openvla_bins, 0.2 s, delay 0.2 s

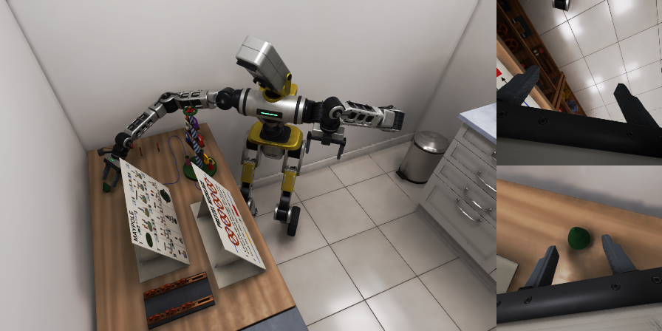R -655 72 1466, -40 90 17, -79 -44 43, 64. L 291 -50 1208, 0 70 72, 96 20 -20, 110. Base. Camera 1147, -1 -70 -72

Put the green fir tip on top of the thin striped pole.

125 135 129 128 128 127 148 128 128 128 128 128 128 255 128 128 128
